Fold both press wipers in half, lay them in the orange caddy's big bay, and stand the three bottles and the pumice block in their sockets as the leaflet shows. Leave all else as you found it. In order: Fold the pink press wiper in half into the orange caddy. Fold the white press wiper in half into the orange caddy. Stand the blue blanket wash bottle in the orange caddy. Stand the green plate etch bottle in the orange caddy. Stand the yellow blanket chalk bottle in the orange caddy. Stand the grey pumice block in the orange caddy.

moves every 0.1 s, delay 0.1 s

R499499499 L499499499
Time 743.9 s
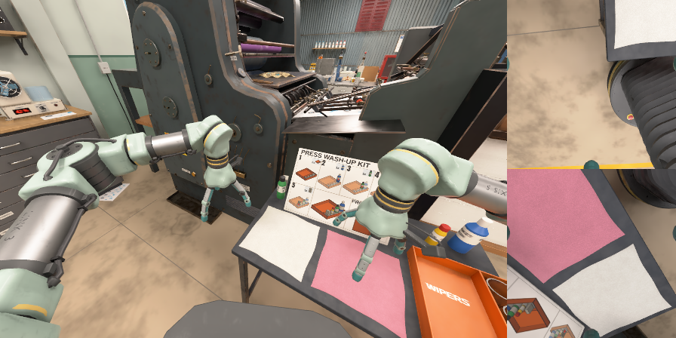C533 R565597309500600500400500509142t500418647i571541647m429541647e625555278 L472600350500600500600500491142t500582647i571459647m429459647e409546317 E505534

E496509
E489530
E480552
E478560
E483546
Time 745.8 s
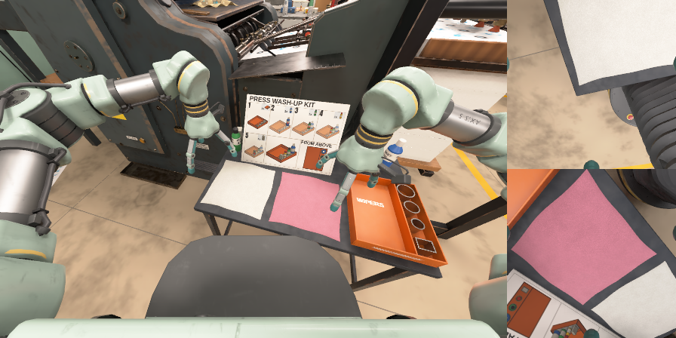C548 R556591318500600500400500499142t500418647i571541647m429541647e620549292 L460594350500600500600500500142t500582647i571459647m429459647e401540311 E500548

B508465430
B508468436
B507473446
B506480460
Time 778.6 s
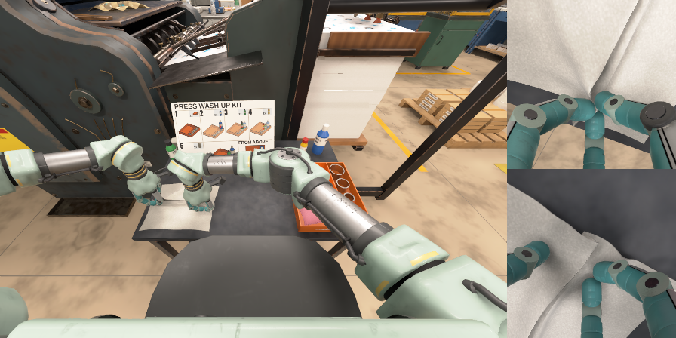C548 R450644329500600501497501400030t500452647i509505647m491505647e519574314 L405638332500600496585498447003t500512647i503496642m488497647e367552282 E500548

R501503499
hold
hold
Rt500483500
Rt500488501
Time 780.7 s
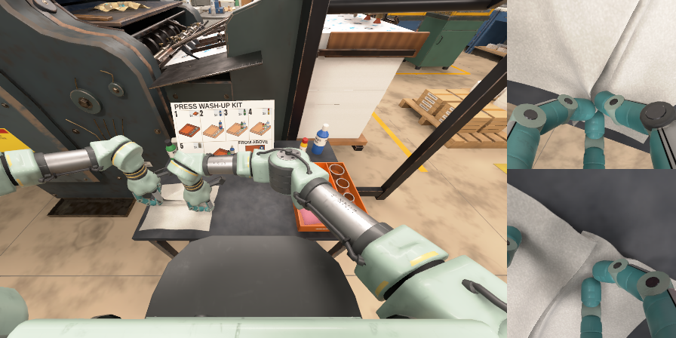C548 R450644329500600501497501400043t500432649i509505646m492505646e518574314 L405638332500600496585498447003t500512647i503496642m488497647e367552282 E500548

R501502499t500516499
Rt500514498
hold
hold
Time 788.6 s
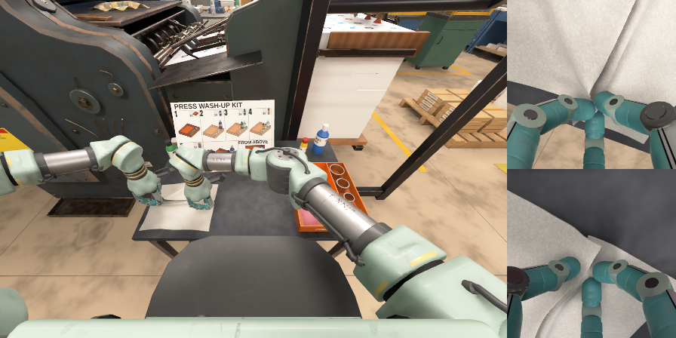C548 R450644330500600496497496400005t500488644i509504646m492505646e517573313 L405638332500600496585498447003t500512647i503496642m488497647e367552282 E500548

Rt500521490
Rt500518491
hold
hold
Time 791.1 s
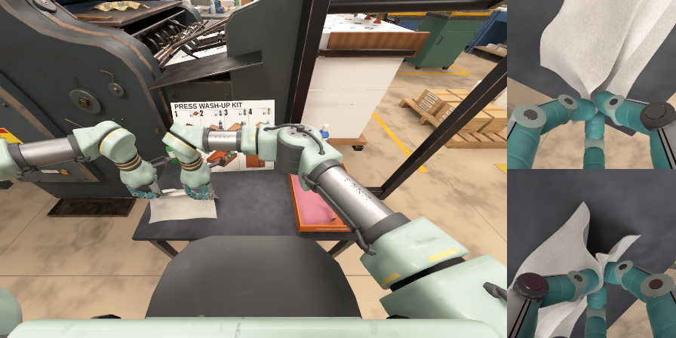C548 R455621333499600499508499400004t500499641i510511648m491511648e525555319 L411621331500600501590500457003t500512647i503497642m488497647e366545280 E500548

R548470538500468500500 L559469492500468500500
R553478539500465500500 L569477489500465500500
R553484536500464500500 L575483486500464500500
R553490531500464500500 L580490484499464500500
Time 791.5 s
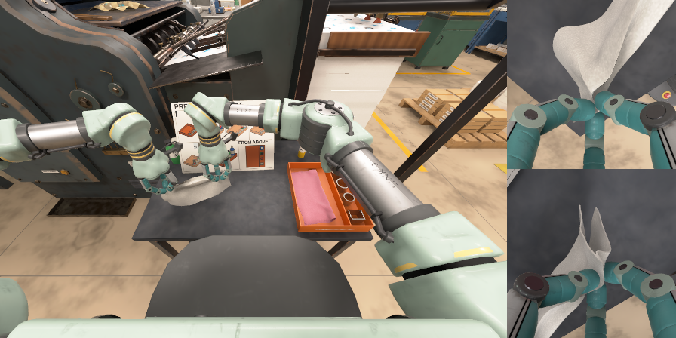C548 R471611346499600499544500410004t500499641i510511648m491511648e539546322 L431610328500600501600500493003t500512647i503497642m488497647e375542291 E500548

R551495526500464500500 L584495482500464500500
R550499522500464500500e536497501 L587499482500463500500
R549501518500464500500e535499500 L589501483500463500500
R548501515500463500500e534499499 L592501485500463499500
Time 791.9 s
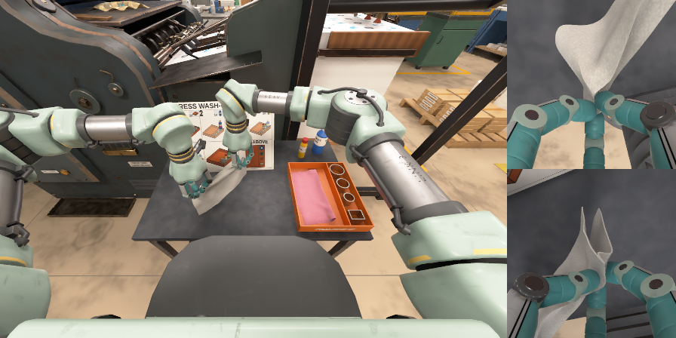C548 R488609356500600499578500437004t500500641i510511648m490511648e552544323 L460609323499600500593501535003t500512647i502497641m488496648e396546309 E500548

R546501513500463500500 L593501487500463499500
R545501510500464500500 L595501489500464499500
R545503507500466500500 L594503492500465500500
R545504505500471500500 L588505495500470500500
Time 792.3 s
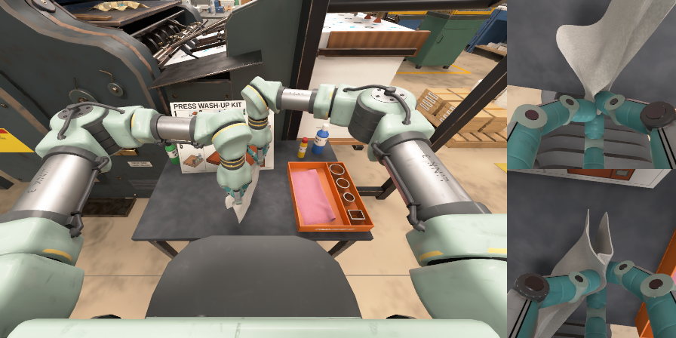C548 R503610361500600499597500476004t500500641i510511648m490511648e563542322 L492610319500600499570501572003t500512647i502497641m488496648e427551321 E500548

R546507503500477500500 L580507498501476499500
R547510502500486497500 L568510500501486496500
R548513502500493493500 L558512502501494492500
R548515502500498489500 L550515503500498489500
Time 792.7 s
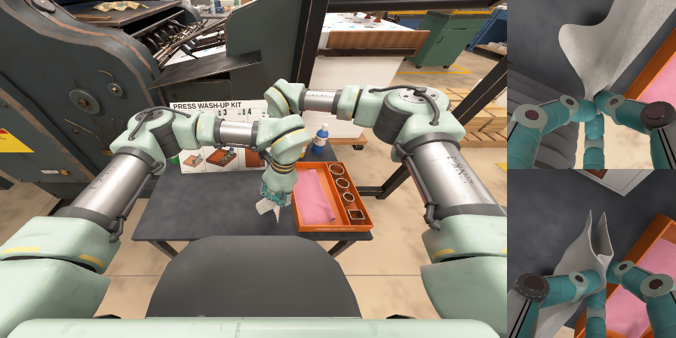C548 R519613362501600499600499502004t500500641i510511648m490511648e574542320 L519613319501600500548500587003t500512647i502497641m488496648e450556322 E500548

R546516503500500487500 L546516503501500487500
R544516503500500487500 L543518503501500486500
R543517503500500487500 L542517503501500486500
R541516502500500487500 L540517503500500487500
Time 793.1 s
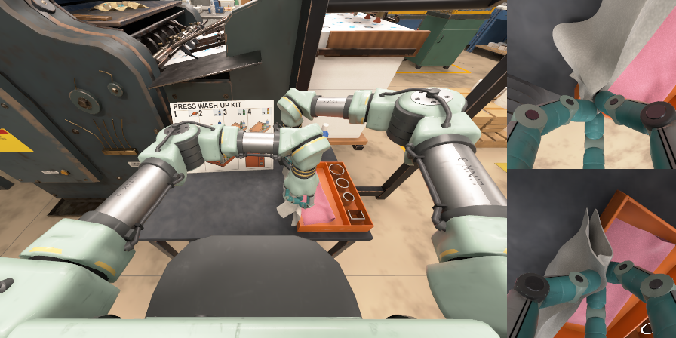C548 R536620364516599499599484503004t500500641i510511648m490511648e578542319 L537619320516599500547492588003t500512647i502497641m488496648e458566320 E500548

R539516502500500488500 L539516502500500487500
R538515502501500488500 L537515502500500488500
R537514502501500489500 L537514502501500488500
R535514502501500489500 L535514503501500489500e518526487
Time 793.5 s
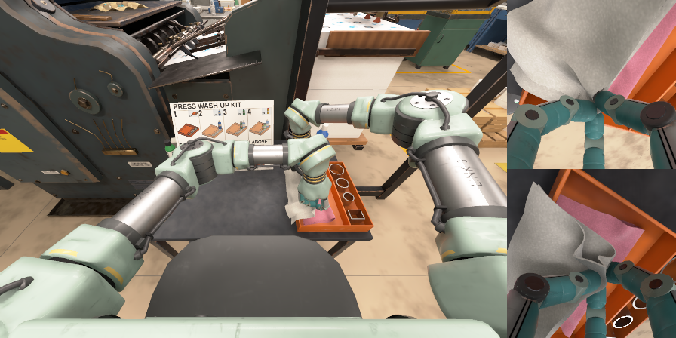C548 R551626365530595499595470503004t500500641i510511648m490511648e579544318 L551625321530595500546486588003t500512647i502497641m488496648e464574316 E500548

R533513502500500490500 L533513502501500490500e518525486
R529513502 L528513501500500493500
R524512501500499496500 L524512500
R514514500 L514514499
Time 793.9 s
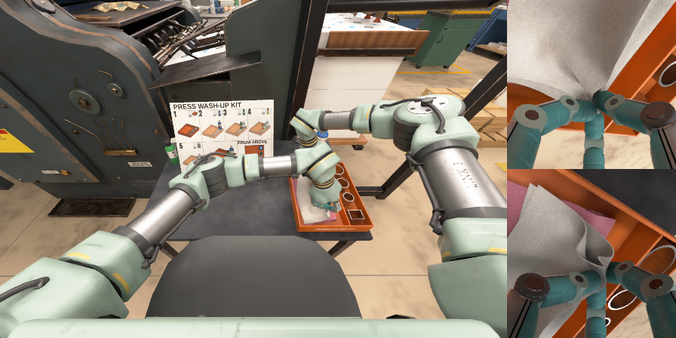C548 R562631366539592499592461503004t500500641i510511648m490511648e581546318 L563630322539592500544481588003t500512647i502497641m488496648e471581312 E500548

R503515499 L503515498501500499500
R495515499 L494516498
R491513500 L491514499
R492507500 L493508499
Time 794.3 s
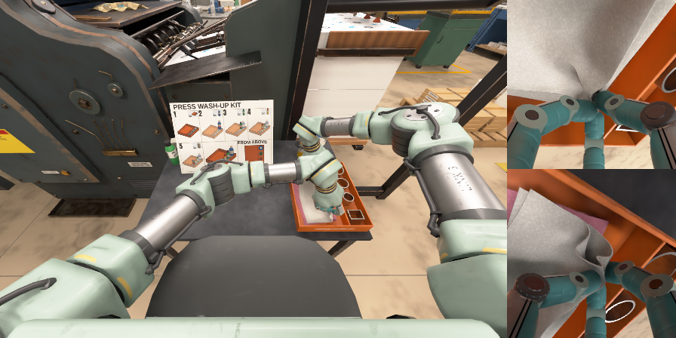C548 R564637367540592500592460503004t500500641i510511648m490511648e580550319 L564636322540592500544480588003t500512647i502497641m488496648e471585311 E500548

R496503499
hold
hold
hold
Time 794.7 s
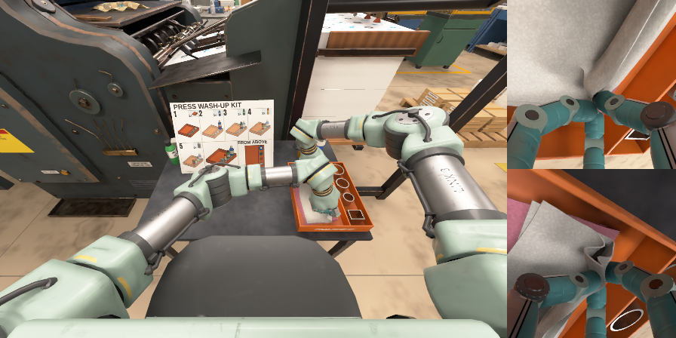C548 R563638367540592500591460503004t500500641i510511648m490511648e579551319 L563638322540591500544480588003t500512647i502497641m488496648e470586310 E500548

hold
hold
R499498499 L498498499
R498498499 L497499499
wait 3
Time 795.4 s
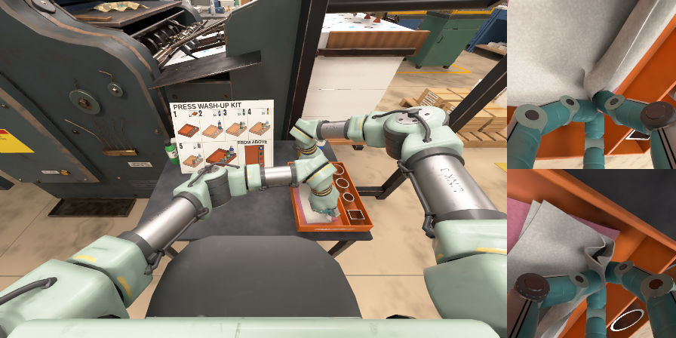C548 R563638367540592500592460503004t500500641i510511648m490511648e579551319 L563638322540591500544480588003t500512647i502497641m488496648e470586311 E500548

R500497499t500500501i500495498m500495498 L500497499t500500499i503499503m501497499
R501496499t500475507i508499498m491498498 L501496499t500510499i520490507m494492499
R503494499t500462506i517503497m482503497 L502495499t500520498i531484506m485487497
R505493499t500456503i523509497m476509497 L503494499t500524499i530484503m480487499
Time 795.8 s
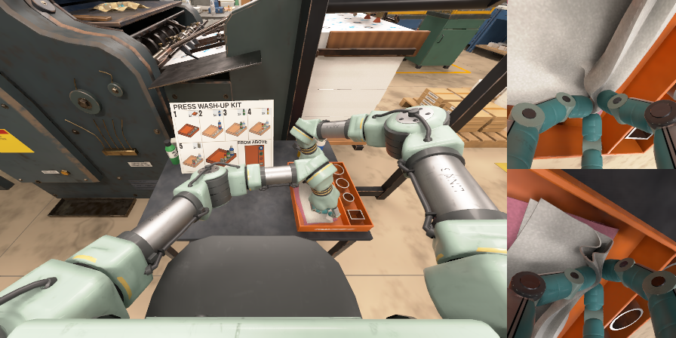C548 R563638367540592500592460503023t500480647i517509646m483509646e579550319 L563637322540591500544480588024t500521647i517490646m483490646e470586311 E500548

R506490499t500481500i515509500m485509500 L504493499t500515500i515491500m486492500
R506486499t500498500i507506501m493505501 L505491499t500506501i504497500m493497501
R504478499t500507500i501502501m500502501 L504487499i499500500
R502469498 L503482499t500499500i499501500
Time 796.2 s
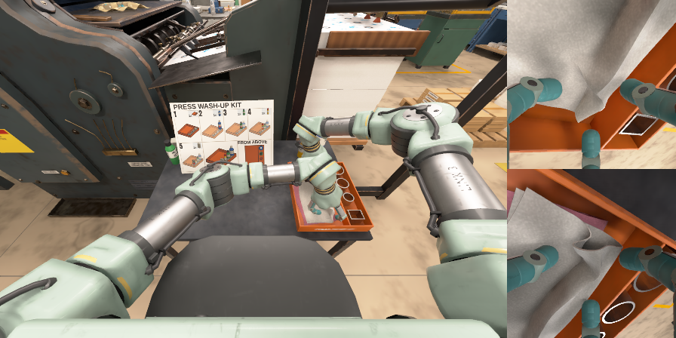C548 R565634367540592500592460503057t500462647i531518646m468518646e581547318 L565635322540592500544480588056t500536647i532482647m469482646e472584311 E500548

R501459493500500501500e512478494 L501475499
R502451485500500502500e519472490 L499470499
R504450470500498505500e534469481 L494464499
R507453455500496508500e546469472 L487462501
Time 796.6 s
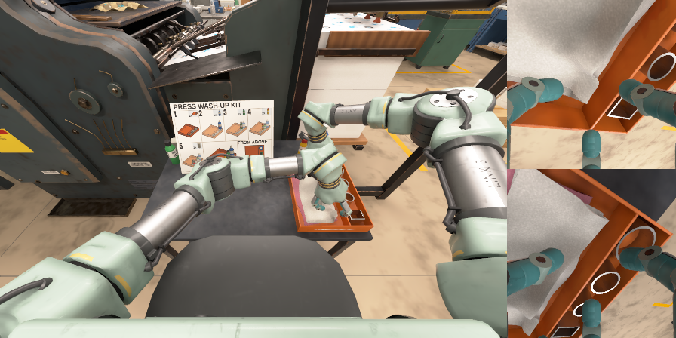C548 R566619363538593500592462504055t500464647i531518646m469518646e588537314 L565625322540591500544480588055t500535647i531482647m469482647e472578313 E500548

R509460442499495512500e557475462 L473462503
R510465434499495514500 L460467505
R511471430498495515500 L448472507
R511476428498494515500 L442478508
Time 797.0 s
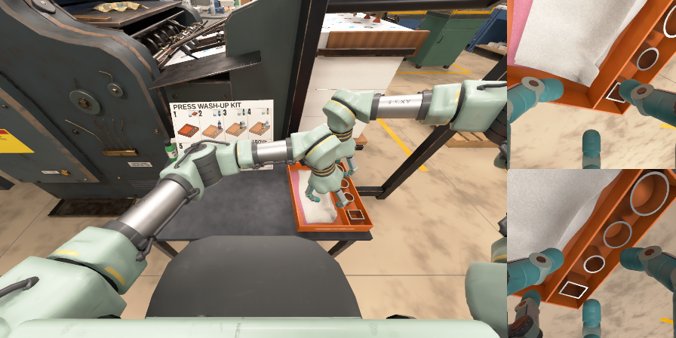C548 R569606342523597503597477510056t500464647i531518646m469518646e609530299 L553614324541591501544480587055t500535646i531482647m469482647e460572318 E500548

R512480427497494514500 L438484509
R517485416495492514500t500511499 L427493525t500505500
R495500511503499500500t500512499 L511496493499503497500t500507501i498501500m502501500
Rt500503500 Lt500500501
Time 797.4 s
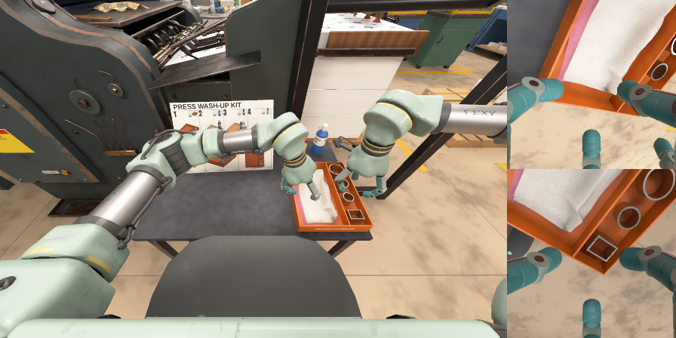C548 R573601323511599502599489513055t500465646i531518646m469518646e624531284 L537609326540592502547477585054t500535646i531482647m470482647e445569321 E500548

Rt500499500 L547500472t500498500
hold
hold
R506496497t500497500 L489494498501500501500t500504500i501499500m498499500
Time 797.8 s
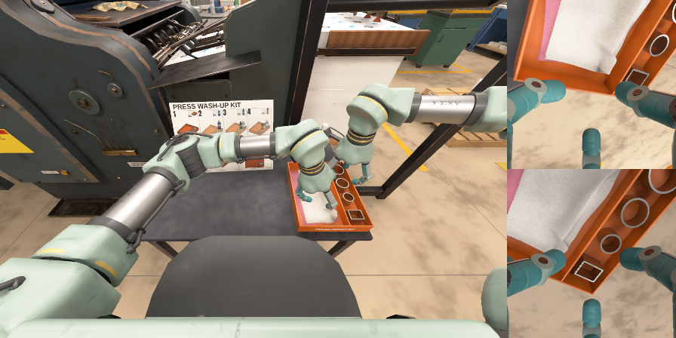C548 R569602336516599504598484509054t500466646i531518646m469518646e615529293 L548610319541591499552478583050t500531646i529483647m471483647e455569319 E500548

R517493498500500501500 L476492501501499502500t500506500
R529489498499500503500 L456490505501498504500
R535486495499500505500 L442489507500496505500t500501500i501500500
R535486483498500506500t500501500 L432488507500495506500
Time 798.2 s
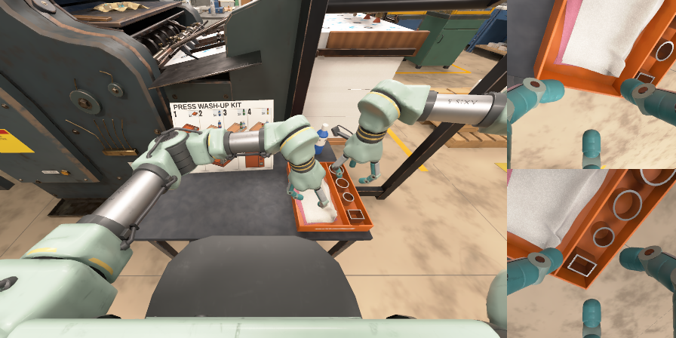C548 R577599335513599503599487509056t500464646i531518646m469518646e621529287 L536607320537593501551478584056t500537647i530482647m469482647e445566321 E500548

R533487471499500506500 L428486507499494507500e443486500
R526490459498500507500 L427485507499494507500t500499500e442486496
R519494452498500506500 L426485507499494508500
R509496447498500505500 L426485508499493509500
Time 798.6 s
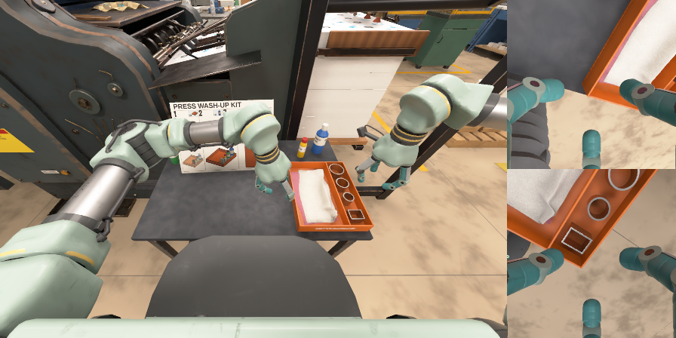C548 R588596324505600501599495509055t500465646i531518646m469518646e632532271 L511603323530595503546483587055t500536647i531483647m469482647e424561320 E500548

R501499446499500504500 L426486508499493509500
R494500447 L426485509499493509500
R490501451 L427485508498493509500
R489501459 L427485508498493509500
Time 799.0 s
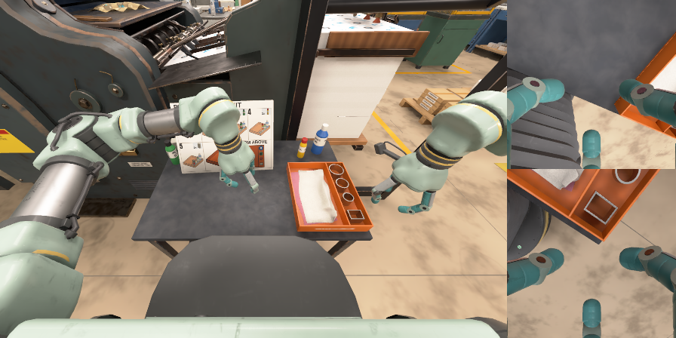C548 R587597306501600501600499509055t500465646i531518646m469518646e638538258 L485598327520598504539488591055t500535647i531483647m469482647e405553315 E500548

R491500469 L427486508498492509500
R494499482 L426487508498493509500
L426488508498493508500
R498499497 L426488508498494508500
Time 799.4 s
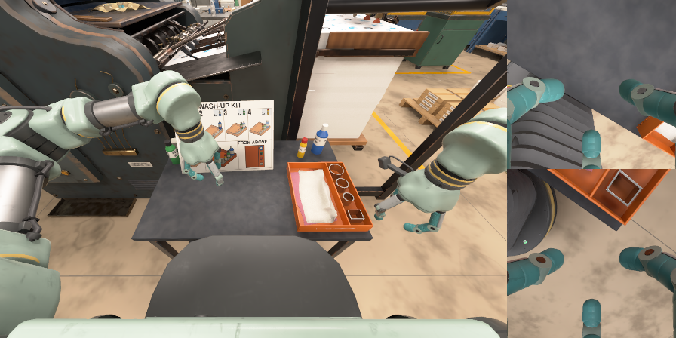C548 R585597298501600501600499509055t500465646i531518646m469518646e640540254 L459594330509600503532494595055t500535647i531483647m469482647e388545305 E500548

L426489508498494507500
L427490508498495506500
L431492507499496505500
L443494506499498503500
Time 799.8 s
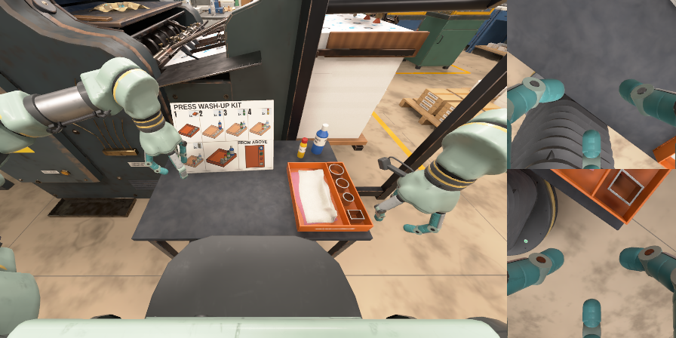C548 R585597298501600500600499509055t500465646i531518646m469518646e640540254 L434591333502600501526499596055t500535647i531483647m469482647e375541292 E500548

L457496504
L475498503
hold
hold
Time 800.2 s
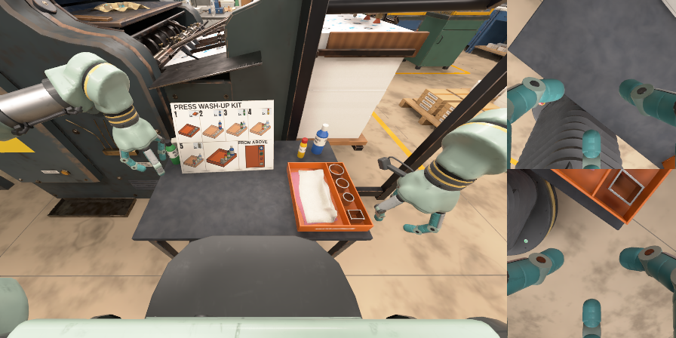C548 R585597298501600500600499509055t500465646i531518646m469518646e640540254 L422590334501600500526500597055t500535647i531483647m469482647e370540286 E500548

hold
hold
hold
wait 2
L501499498
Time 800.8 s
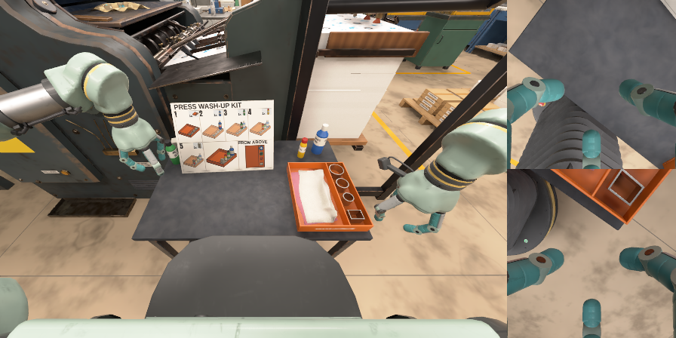C548 R585597298501600500600499509055t500465646i531518646m469518646e640540254 L422590334501600500526499597055t500535647i531483647m469482647e370540286 E500548

hold
hold
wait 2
B501499495
B501498487
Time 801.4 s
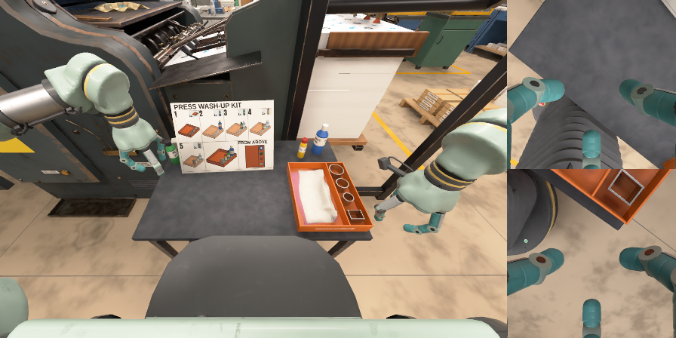C548 R585597298501600500600499509055t500465646i531518646m469518646e640540254 L423590334501600500526499597055t500535647i531483647m469482647e371540287 E500548

B502497477
B504496468
B505495458
B505494450
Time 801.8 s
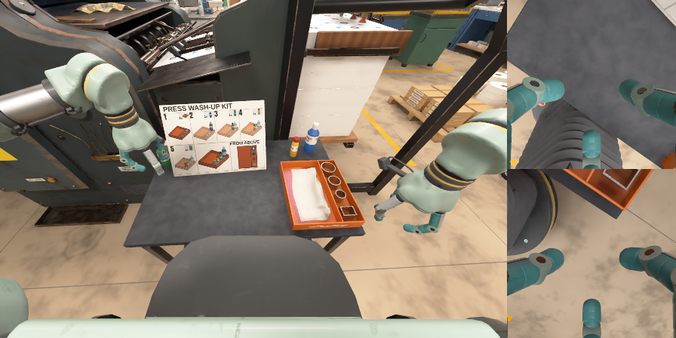C548 R585597298501600500600499509055t500465646i531518646m469518646e641540252 L423590334501600500526499597055t500535647i531483647m469482647e372540289 E500548

B506492442
B507491436
B507491430
B508490425
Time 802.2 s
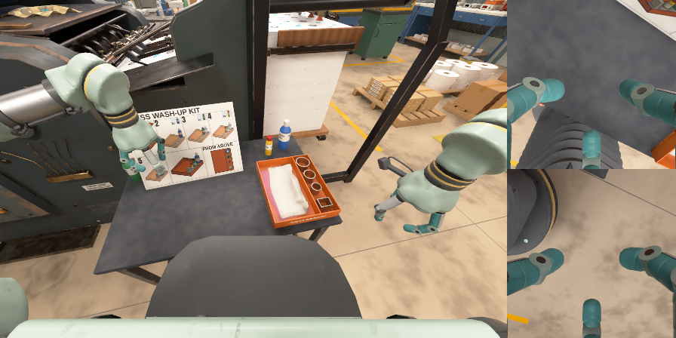C548 R585597298501600500600499509055t500465646i531518646m469518646e641540251 L423590334501600500526500597055t500535647i531483647m469482647e373540290 E500548

B508489420
B508489418
B509489416
B509489416
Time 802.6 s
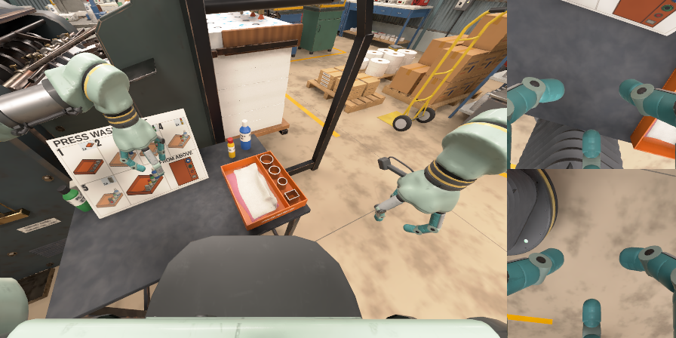C548 R585597298501600500600499509055t500465646i531518646m469518646e641540250 L423590334501600500526500597055t500535647i531483647m469482647e373540291 E500548

B509489416
B508489418
B508490421
B507490426
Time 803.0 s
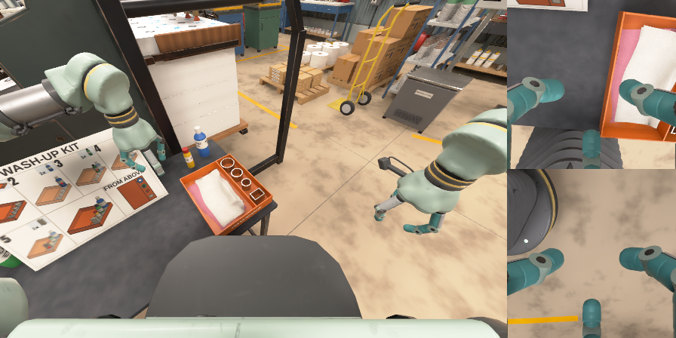C548 R585597298501600500600499509055t500465646i531518646m469518646e641540250 L423590334501600500526500597055t500535647i531483647m469482647e373540290 E500548

B507491431
L499499499 B507492437
B506493444
B505493452
